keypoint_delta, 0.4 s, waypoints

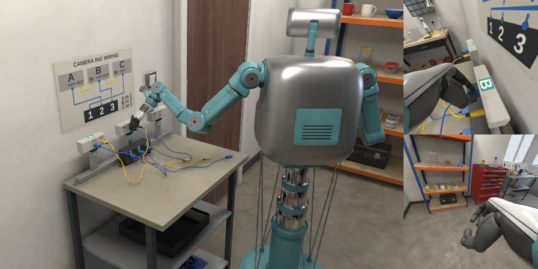R 793 647 1965, -18 82 54, 95 0 32, 10, tips 18 30 107, 17 65 108, 7 44 74. L -316 695 1694, -40 89 22, 35 -7 94, 1, tips 9 -36 123, 15 -60 125, 7 -45 62. Base. Camera 860, 1 39 92, 100 -2 0

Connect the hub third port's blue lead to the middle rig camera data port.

R498500501505500501497500499t500500500i500500500m500500500 L499502498501500500502499510t510470486i507533483m500500501 B500500500
